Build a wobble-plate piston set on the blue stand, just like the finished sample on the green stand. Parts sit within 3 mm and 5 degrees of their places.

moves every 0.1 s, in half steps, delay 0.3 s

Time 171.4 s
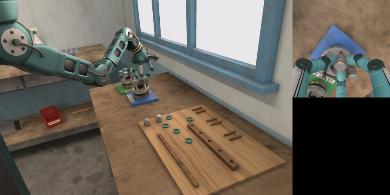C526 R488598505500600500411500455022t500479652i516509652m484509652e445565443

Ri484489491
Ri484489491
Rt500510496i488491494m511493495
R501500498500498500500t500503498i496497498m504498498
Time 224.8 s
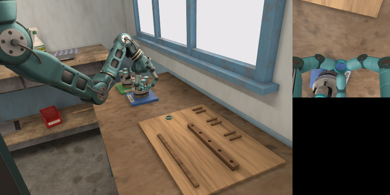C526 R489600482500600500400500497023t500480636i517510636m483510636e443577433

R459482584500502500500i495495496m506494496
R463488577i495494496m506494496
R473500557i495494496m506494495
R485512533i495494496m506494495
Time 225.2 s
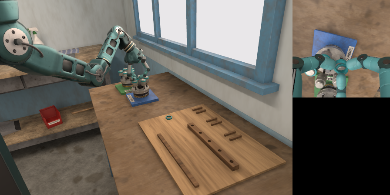C526 R479594503500600500400500497023t500480636i517510636m483510636e440563446

R495510513i495494496m505494495
Rt500504497i496495497m504495496
R500500500t500503498i498496498m503496497
Ri498496498m503496498
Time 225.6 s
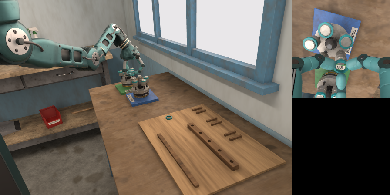C526 R474594516500600499400500497023t500480636i517510636m483510636e437551454

R500502500i498496498m503495498
R501512498t500504498i498496498m503495498
R501522496i498496498m503495498
R501526498i498496498m503495497
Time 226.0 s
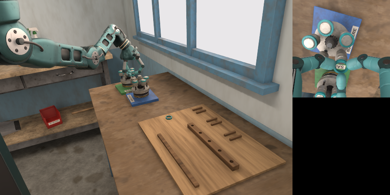C526 R473595516500600500400500497023t500480636i517510636m483510636e437551454

R501524498i498496498m503495497
R500516500i498496498m502495497
Ri498496498m502495497
Ri497495498m503495498
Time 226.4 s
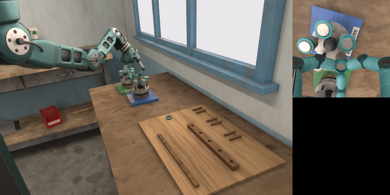C526 R473599516500600500400500497023t500480636i517510636m483510636e436552453

Ri497495497m503495497
Rt500504497i496495497m503494497
Rt500505497i496494496m504494496
Ri495494496m505493496
Ri495494496m505493496
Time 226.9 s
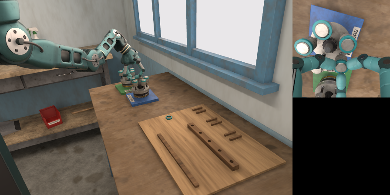C526 R473600516500600500400500497023t500480636i517510636m483510636e436553453

Ri495494496m505493496
Ri495493496m505493496
Ri495493496m505493496
Ri495493496m505493496
Ri495493496m505493496
Ri496494497m504494497
Rt500502499i498498499m502498499
Rt500499500i501500500m499500500
hold
R500500500t500498500i502501500m498501500
Rt500497500i503502500m497502500
R500496500t500495500i505503500m495503500
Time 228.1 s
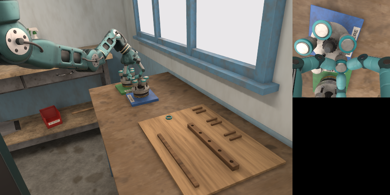C526 R473600516500600500400500497024t500480635i517510636m483510636e436553453

R500488500t500495501
R502478499i503502501m497502501
R514472479
R531472454
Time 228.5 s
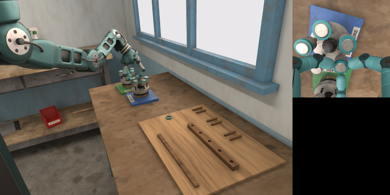C526 R473600516500600500400500497030t500477635i520512636m480512635e436553453

R547488432500498500500
R557504418
R561516411
R559522410500498500500
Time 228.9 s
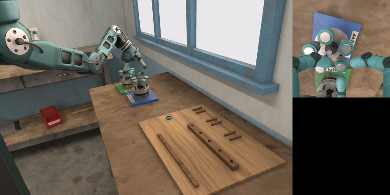C526 R476595511500600500400500497037t500473636i523513636m477513636e438557451

R559526410
R559530410
R558532412
R558534414498502499500
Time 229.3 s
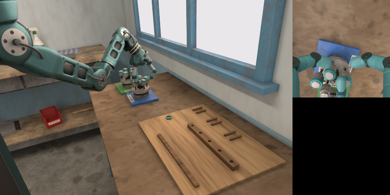C526 R489597492500600501400500496037t500473636i523513636m477513636e444570439

R560536414
R557540416500502500500
R552542421500504500500
R548542428
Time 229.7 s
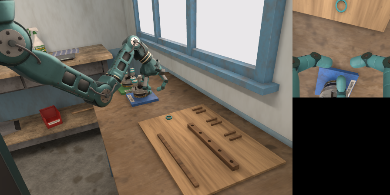C526 R501604473500600500400500496037t500473636i523513636m477513636e449580426

R534540449
R520536472500502500500
R507524487
hold
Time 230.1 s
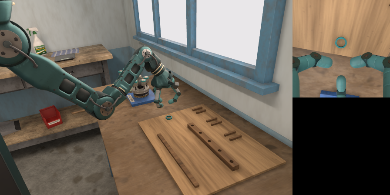C526 R512613455500600500400500498037t500473636i523513636m477513636e452586415

hold
hold
R500518500
R500536500
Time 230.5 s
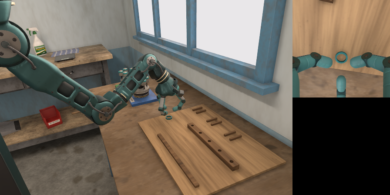C526 R515618451500600500400500499037t500473636i523513636m477513636e452588411

R500542500
R500536500
R500522500
hold
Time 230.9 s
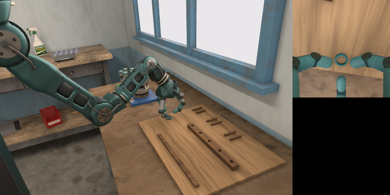C526 R515622451500600500400500499037t500473636i523513636m477513636e451588411

hold
Rt500504500i498499500m502499500
Rt500506500i496498500m504498500
Rt500506500
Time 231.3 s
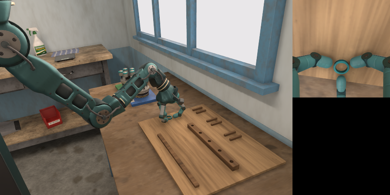C526 R515627451500600500400500499037t500473636i523513636m477513636e450589410

Ri496498500m504498500
Rt500503500i496498500m504498500
Ri496498500m504498500
Rt500498500i499500500m501500500
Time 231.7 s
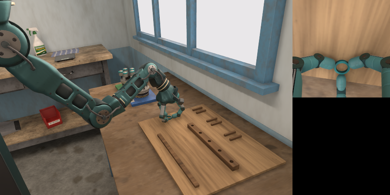C526 R515627451500600500400500499028t500479636i520512636m480512636e450589410

Rt500501498i496498497m504498497
Rt500504497i493496495m507496495
Rt500506496i492495494m508495494
R500498500t500505497
R500490500m507496496
R499480504
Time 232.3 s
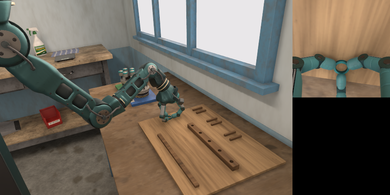C526 R515627451500600500400500499024t500480636i518510636m483510636e450589410

R493468513500496500500
R488458524500494500500
R481450542500490500500
R472448559500486500500
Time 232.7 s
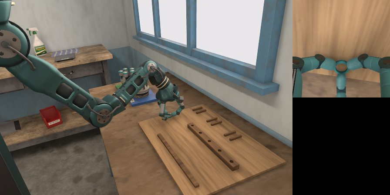C526 R514624452500600500400500499024t500480635i518510636m483510636e450589410

R466446574500482500500
R462448581500480500500
R459450586499480502500
R458452588499482502500
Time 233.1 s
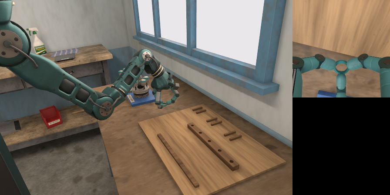C526 R510614462500600500401500490024t500480635i518510636m483510636e451585416

R458456590500482500500
R456458590500480500500
R455460592502482501500
R457462592502482501500
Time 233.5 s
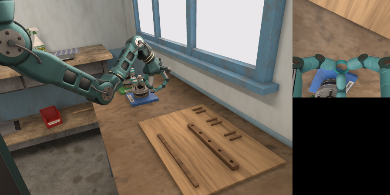C526 R501603481500600500403500476024t500480635i518510636m483510636e450577428

R457468594502482501500
R455474594502484501500
R456482590501486498500
R463492579501486498500
